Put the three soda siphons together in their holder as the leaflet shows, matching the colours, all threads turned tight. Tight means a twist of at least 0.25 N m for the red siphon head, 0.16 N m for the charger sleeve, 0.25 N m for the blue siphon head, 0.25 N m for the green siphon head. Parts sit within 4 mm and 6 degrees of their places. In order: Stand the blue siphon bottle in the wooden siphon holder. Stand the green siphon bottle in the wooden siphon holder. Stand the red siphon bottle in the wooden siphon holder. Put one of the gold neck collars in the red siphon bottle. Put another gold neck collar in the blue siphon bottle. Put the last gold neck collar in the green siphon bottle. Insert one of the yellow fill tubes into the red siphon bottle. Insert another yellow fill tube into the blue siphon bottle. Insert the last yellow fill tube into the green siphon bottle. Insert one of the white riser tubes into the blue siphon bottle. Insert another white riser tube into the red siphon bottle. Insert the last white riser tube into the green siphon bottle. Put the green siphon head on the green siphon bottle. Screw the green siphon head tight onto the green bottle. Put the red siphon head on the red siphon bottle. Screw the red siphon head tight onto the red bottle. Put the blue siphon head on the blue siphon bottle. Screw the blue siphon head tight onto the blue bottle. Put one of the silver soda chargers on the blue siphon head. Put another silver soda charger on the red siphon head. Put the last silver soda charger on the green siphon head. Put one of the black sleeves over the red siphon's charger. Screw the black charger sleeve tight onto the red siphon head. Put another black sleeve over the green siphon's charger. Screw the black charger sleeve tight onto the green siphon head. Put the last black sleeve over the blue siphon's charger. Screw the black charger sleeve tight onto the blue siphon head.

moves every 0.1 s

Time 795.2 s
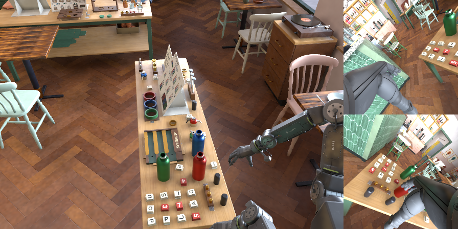C541 R584765464500600500401500512081t513490603i518589604m503590605r489590602l476588586e658670448 L545748367500600500599500488080t513510603i518411604m503410605r489410602l476412586e574677293

R501499499 L501499499
L502500499
L504501499502498497500
L508503499505496492500e498502496
L513506499510492486500e497503492
L519507500514488479500e497504487
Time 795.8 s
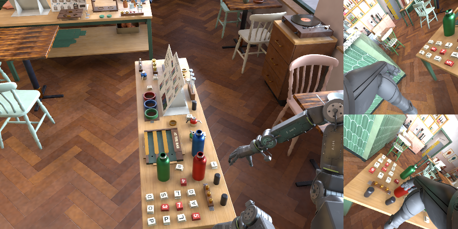C541 R584765464500600500401500512081t513490603i518589604m503590605r489590602l476588586e658670448 L547749368509599506599491493080t513510603i518411604m503410605r489410602l476412586e573677292

L525507502519483473500e496507483
L529503505523478466500e495509479
L532497509527473460500e494511475
L533488513531467454500e494513471
L529477517534461449500e495515468
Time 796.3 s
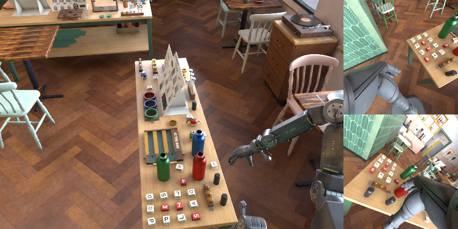C541 R584765464500600500401500512081t513490603i518589604m503590605r489590602l476588586e658670448 L560749372545576547581443514080t513510603i518411604m503410605r489410602l476412586e572680284

L521465519536456444500e496517465
L509454518537451439500e496520462
L493444514538446434500e498522460
L474439506538443430500e499524458
L454438495537440426500e502525457
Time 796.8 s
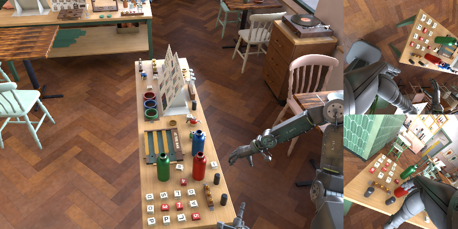C541 R584765464500600500401500512081t513490603i518589604m503590605r489590602l476588586e659670448 L560727381525501597499400501080t513510603i518411604m503410605r489410602l476412586e571687270

L435443481537438423500e504527457
L418452465536435420500e507527458
L405465448536433419500e510526459
L400481430536432418500
L403498414535431418500
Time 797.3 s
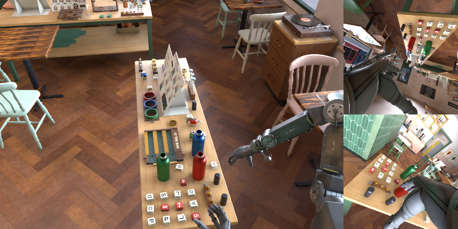C541 R584765464500600500401500512081t513490603i518589604m503590605r489590602l476588586e659670448 L523710364426486566444459428080t513510603i518411604m503410605r489410602l476412586e574696254

L414515401535431418500e516519466
L433529395534432420500e517516469
L457541396531436422500e516517472
L482545404528441426500e516514476
L503545416525447431500e515512479
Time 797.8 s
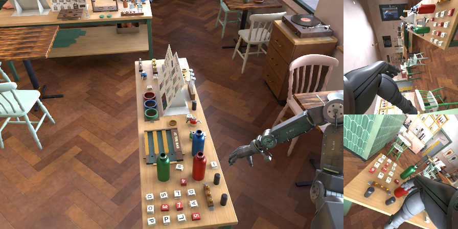C541 R584765463500600500401500512081t513490603i518589604m503590605r489590602l476588586e659670448 L500725323424565500521524405080t513510603i518411604m503410605r489410602l476412586e580702242

L519540430522454437500
L529533445519461444500
L533526458515468452500
L532518469512475461500
L528512478508481470500
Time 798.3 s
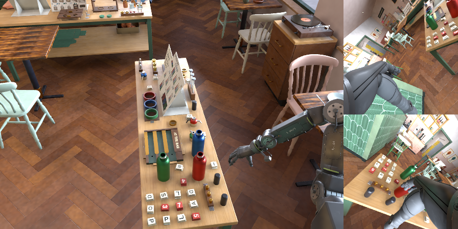C541 R584765463500600500401500512081t513490603i518589604m503590605r489590602l476588586e659670449 L512738304485599497574509433080t513510603i518411604m503410605r489410602l476412586e585705235

L521506486505488479500
L513503492503493488500
hold
hold
hold
hold
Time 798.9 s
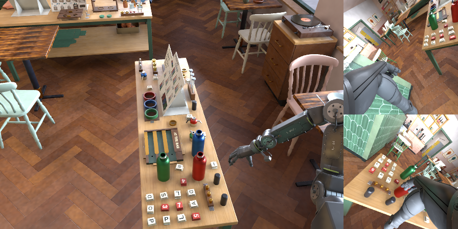C541 R584765463500600500401500512081t513490603i518589604m503590605r489590602l476588586e658670449 L516740301500600500580500440080t513510603i518411604m503410605r489410602l476412586e587706234

hold
hold
L502499499
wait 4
R497498499500500502500
R490495498500499505500
R479491496500498509500
R468485495501498514500 L501499500
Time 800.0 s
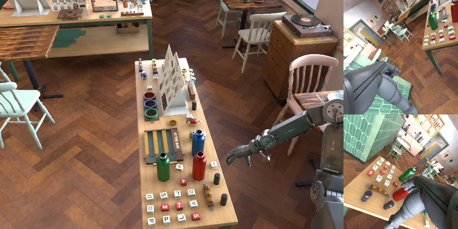C541 R579763463494600500401495511081t513490603i518589604m503590605r489590602l476588586e658671449 L516740301500600500580500440080t513510603i518411604m503410605r489410602l476412586e587706234

R458479495502498519500
R450473497503500522500e496516516
R446468500504502524500e496521519
R446464505506506523500e496525521
R450464509506510521500e496528523
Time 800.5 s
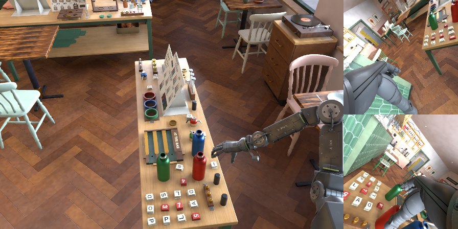C541 R558752463466594505407466511081t513490603i518589604m503590605r489590602l476588586e657676455 L516740301500600500580500440080t513510603i518411604m503410605r489410602l476412586e587706234

R458467512506513516500e496531523
R467473512504515509500e495533523
R477480510502515501500e495534522
R487487506499512493500e494535521
R496493500497508487500e494534519
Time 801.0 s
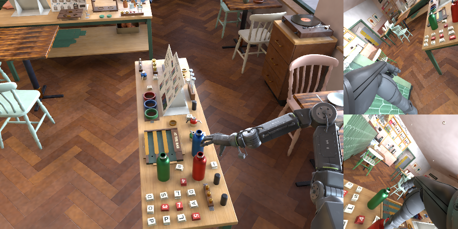C541 R546743468462591516413459527081t513490603i518589604m503590605r489590602l476588586e655688463 L516740301500600500580500440080t513510603i518411604m503410605r489410602l476412586e587706234

R504496494495503482500e494532516
R510497488494498479500e493528513
R514496483493492477500e494525511
R517494479492488478500e495521509
R518493478492485481500e495518507
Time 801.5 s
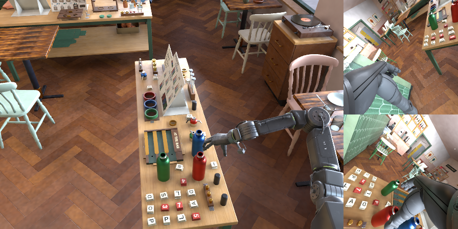C541 R551742463489599507404487524081t513490603i518589604m503590605r489590602l476588586e653699468 L516740301500600500580500440080t513510603i518411604m503410605r489410602l476412586e587706234

R517492480493486485500e496513505
R514494485495488490500
R509496491497492494500
hold
R503498498
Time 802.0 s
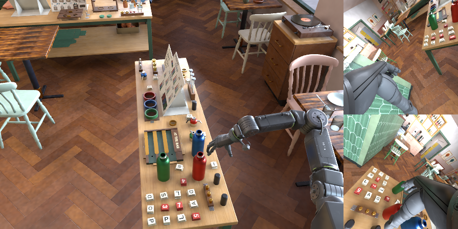C541 R555740458500600500401500512081t513490603i518589604m503590605r489590602l476588586e652702470 L516740301500600500580500440080t513510603i518411604m503410605r489410602l476412586e587706234

R502499499
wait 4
R503499499
hold
hold
hold
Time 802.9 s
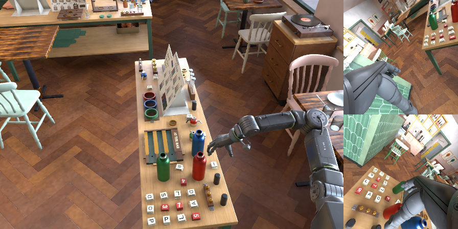C541 R555740458500600500401500512081t513490603i518589604m503590605r489590602l476588586e652703470 L516740301500600500580500440080t513510603i518411604m503410605r489410602l476412586e587706234

hold
B498498503
B491493512
B481486525
L505497501500500500500 B472478537
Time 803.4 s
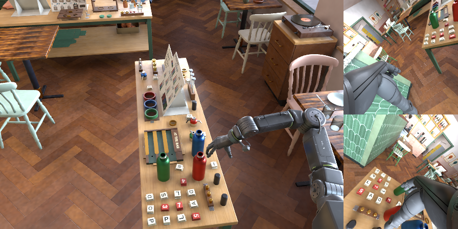C541 R554740455500600501400500507081t513490603i518589604m503590605r489590602l476588586e652703472 L524740297500600500583500444080t513510603i518411604m503410605r489410602l476412586e596706234

B464472548
B458466557
B454462564
B452459567
B451459568
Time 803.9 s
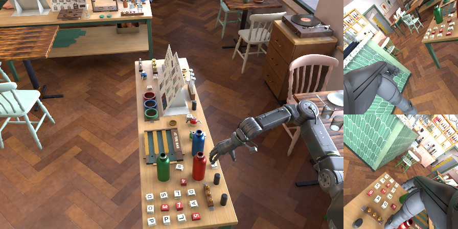C541 R557740447500600500401500484081t513490603i518589604m503590605r489590602l476588586e648703485 L564740287500600500594500465080t513510603i518411604m503410605r489410602l476412586e644706240

B452460566
B455463562
B460468555
B466473546
B474480535
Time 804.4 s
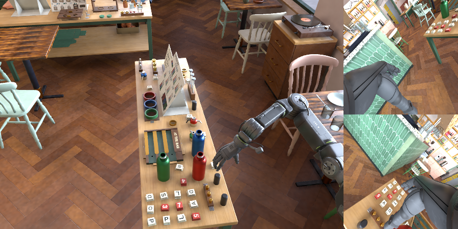C541 R561740441500600500407500464081t513490603i518589604m503590605r489590602l476588586e640702497 L600739285500600500599500485080t513510603i518411604m503410605r489410602l476412586e691706257

B484488522
B494495509
B499497501
B500496499
B500492498
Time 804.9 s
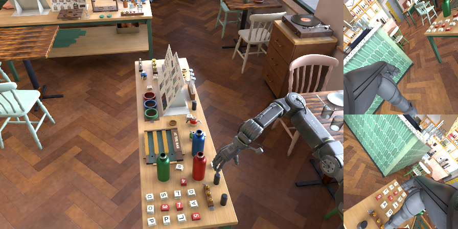C541 R560740440500600501408500461081t513490603i518589604m503590605r489590602l476588586e639702499 L603740286500600501599500488080t513510603i518411604m503410605r489410602l476412586e698706262

B500488498
B500484498
B500481497
B501478496
B501475496
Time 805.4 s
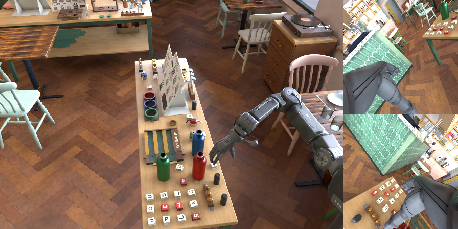C541 R557740452500600500407500462081t513490603i518589604m503590605r489590602l476588586e636703508 L599740297500600500599500486080t513510603i518411604m503410605r489410602l476412586e694705271

B500471496
B500468496
B500465495
B500462495
B500459494
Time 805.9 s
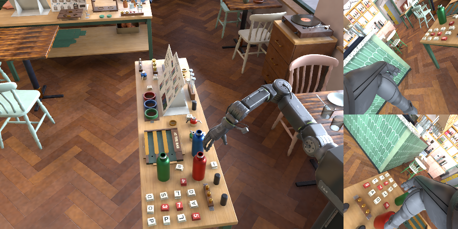C541 R551740472500600500407500464081t513490603i518589604m503590605r489590602l476588586e631703526 L590740316500600500599500485080t513510603i518411604m503410605r489410602l476412586e685705287

B500456494
B500453493
B500451493
B500449493
B500446493
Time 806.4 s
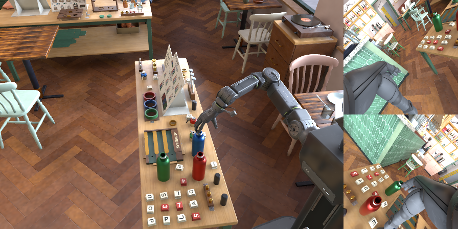C541 R543740501500600500406500466081t513490603i518589604m503590605r489590602l476588586e625703552 L578740344500600500598500482080t513510603i518411604m503410605r489410602l476412586e672705312

B500444492
B500442491
B500440491
B500438491
B500436491
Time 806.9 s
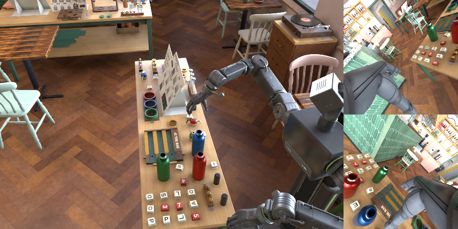C541 R534740536500600500405500469081t513490603i518589604m503590605r489590602l476588586e618703584 L564740378500600500598500479080t513510603i518411604m503410605r489410602l476412586e657705343

B500435491
B500434491
B500433490
B500431490
B500430490
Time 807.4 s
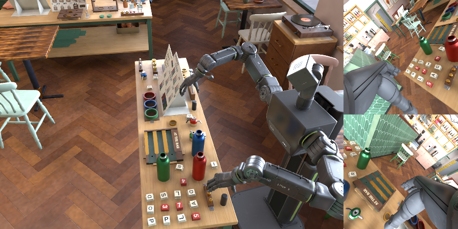C541 R526740577500600500404500473081t513490603i518589604m503590605r489590602l476588586e611703621 L550740417500600500597500475080t513510603i518411604m503410605r489410602l476412586e642705378

B500430490
B500430490
B500430490
B500429490
B500429490
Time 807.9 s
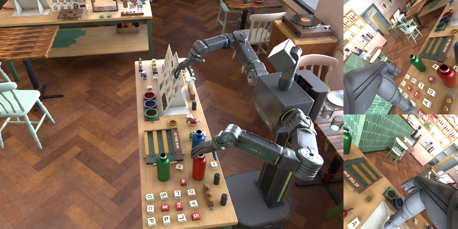C541 R518740619500600500403500477081t513490603i518589604m503590605r489590602l476588586e606703660 L536740459500600500596500472080t513510603i518411604m503410605r489410602l476412586e627705416

B500430490
B500430490
B500430490
B500431491
B500433491
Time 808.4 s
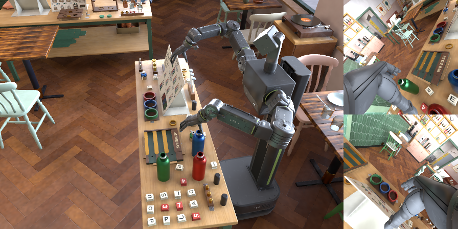C541 R513740661500600500402500480081t513490603i518589604m503590605r489590602l476588586e601703699 L524740501500600500595500468080t513510603i518411604m503410605r489410602l476412586e614705455

B500434490
B500435490
B500436491
B500437492
B500439492
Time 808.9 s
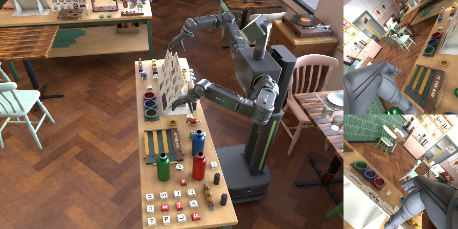C541 R509740700500600500401500484081t513490603i518589604m503590605r489590602l476588586e599703736 L515740540500600500594500465080t513510603i518411604m503410605r489410602l476412586e602705491

B500441491
B500443491
B500446492
B500448493
B500450493
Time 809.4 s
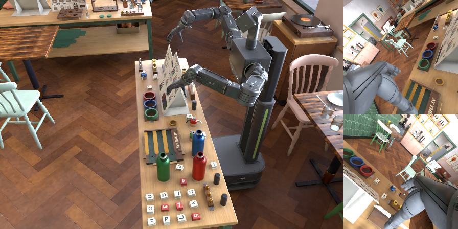C541 R507740734500600500401500487081t513490603i518589604m503590605r489590602l476588586e598703767 L508740573500600500592500462080t513510603i518411604m503410605r489410602l476412586e594705522

B500453493
B500455494
B500458494
B500461495
B500464495
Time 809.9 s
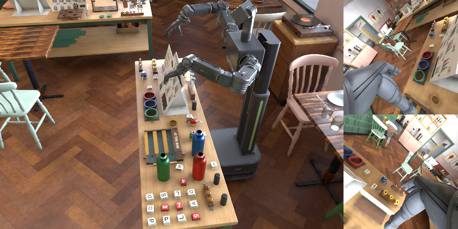C541 R506740760500600500401500489081t513490603i518589604m503590605r489590602l476588586e598703792 L504740599500600500592500460080t513510603i518411604m503410605r489410602l476412586e588705547

R502499498500500500500 B500467495
B500471496
B500474496
B500477497
B500480497
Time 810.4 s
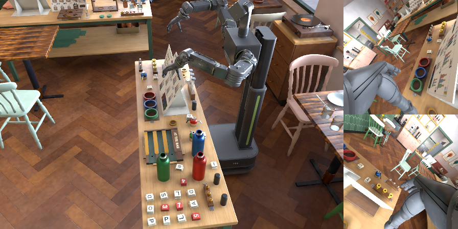C541 R506740776500600500400500490081t513490603i518589604m503590605r489590602l476588586e598703808 L501740616500600500591500459080t513510603i518411604m503410605r489410602l476412586e584706563

B500483498
B500487498
B500491499
B500494499
hold
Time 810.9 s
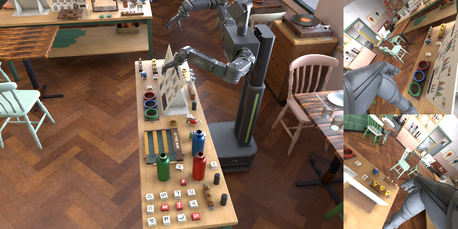C541 R506740783500600500400500491081t513490603i518589604m503590605r489590602l476588586e598703814 L500740622500600500591500458080t513510603i518411604m503410605r489410602l476412586e583706570

B499496499
B497489499
B494480498
B491471497
B488463496
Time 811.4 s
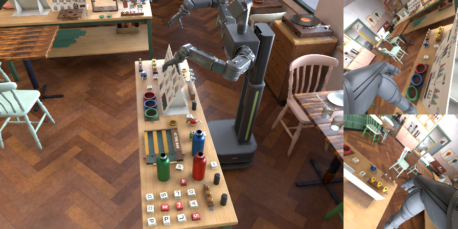C541 R509740793500600500400500492081t513490603i518589604m503590605r489590602l476588586e601703823 L502740632500600501590500457080t513510603i518411604m503410605r489410602l476412586e584705579

B486456495
R502500502 B485450495
B483445494
B481442494
B480439493
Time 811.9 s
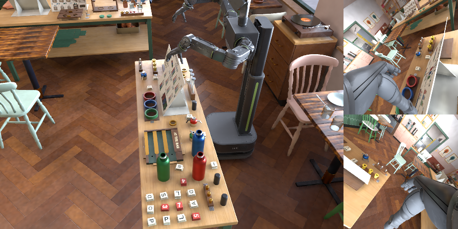C541 R517740826500600500400500494081t513490603i518589604m503590605r489590602l476588586e610703852 L507740665500600500589500455080t513510603i518411604m503410605r489410602l476412586e588706608

B480436493
B480436493
B480437493
B481439493
B482442494
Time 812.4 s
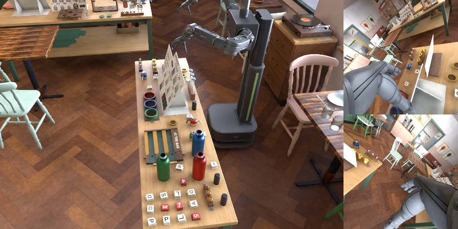C541 R529740864500600500400500497081t513490603i518589604m503590605r489590602l476588586e622703887 L515739704500600500588500453080t513510603i518411604m503410605r489410602l476412586e594705644

B483447494
B485452495
B487458496
B489466496
B492474497
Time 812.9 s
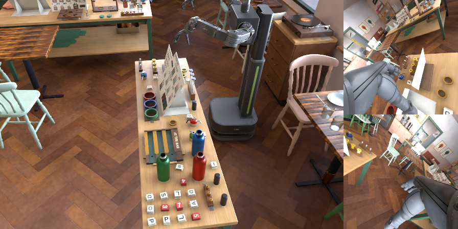C541 R538740890500600500400500498081t513490603i518589604m503590605r489590602l476588586e631702913 L520739730500600500587500451080t513510603i518411604m503410605r489410602l476412586e599706670

B495482498
B497491499
hold
hold
hold
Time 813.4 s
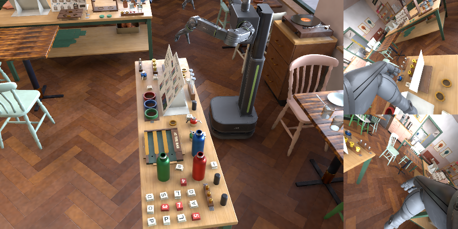C541 R539740892500600500400500499081t513490603i518589604m503590605r489590602l476588586e633702918 L521740733500600500587500451080t513510603i518411604m503410605r489410602l476412586e600706675

hold
hold
hold
hold
hold
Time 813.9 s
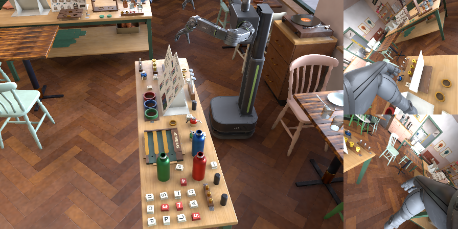C541 R539740893500600500400500499081t513490603i518589604m503590605r489590602l476588586e633703918 L521740733500600500587500451080t513510603i518411604m503410605r489410602l476412586e600705675

hold
B500498502
B501495504
B501492507
B501489509
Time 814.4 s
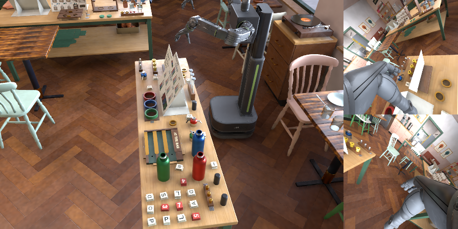C541 R537740893500600500400500497081t513490603i518589604m503590605r489590602l476588586e631703919 L521740733500600500588500453080t513510603i518411604m503410605r489410602l476412586e601705677

B502485512
B503482515
B503480518
B503477520
B503473522
